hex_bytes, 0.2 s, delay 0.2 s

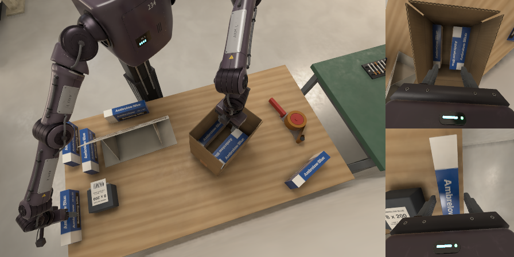R -622 984 -38, 0 100 0, -96 0 -27, 70. L 124 736 324, 0 100 0, 73 0 -68, 56. Base. Camera 1069, -2 92 38, 100 3 0

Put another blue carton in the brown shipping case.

800800800800800800B4D8008008008008008007E3800800800
